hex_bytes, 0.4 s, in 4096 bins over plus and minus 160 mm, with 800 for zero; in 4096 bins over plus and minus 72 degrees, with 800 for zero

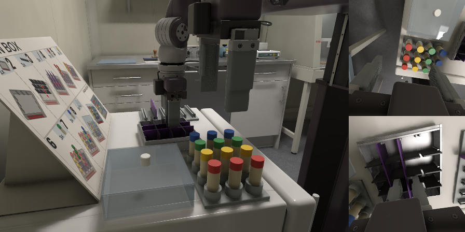R -6 223 569, -1 100 0, -25 0 97, 22. L 66 80 322, 0 100 1, -20 0 98, 94. Base. Camera 276, 0 34 94, 100 0 0

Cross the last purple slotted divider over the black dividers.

81C9326597FE7FF6CAC30800800800800800800000800800800
